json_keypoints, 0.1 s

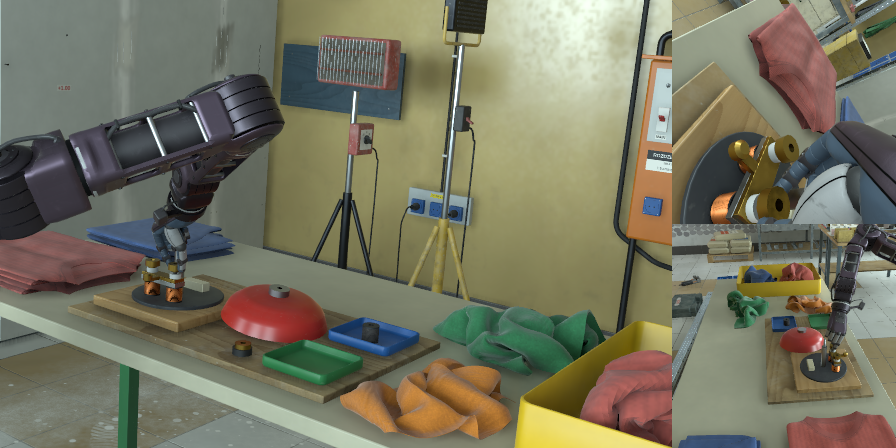R 498 -52 105, 26 -7 -96, 21 98 -1, 10, tips 13 23 104, 13 55 105, 6 37 57, -8 34 51, -18 33 46. Base. Camera -644 -1061 505, 84 51 -20, 53 -84 7
{"arm": {"points": [466.7, -43.9, 220.3, 494.5, -66.7, 104.8, 500.9, -37.5, 104.5], "thumb": [12.5, 23.2, 104.0], "index": [12.5, 54.7, 105.3], "middle": [5.7, 36.6, 56.6], "ring": [-8.4, 33.8, 50.9], "little": [-17.7, 33.4, 46.1]}, "base": [0.0, 0.0, 0.000]}

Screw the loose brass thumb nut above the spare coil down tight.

{"arm": {"points": [469.7, -37.4, 220.5, 492.7, -60.5, 104.6, 501.1, -42.4, 104.4], "thumb": [14.2, 37.0, 99.8], "index": [14.9, 39.8, 100.3], "middle": [5.7, 36.6, 54.0], "ring": [-8.4, 33.8, 49.8], "little": [-17.5, 33.3, 45.0]}}
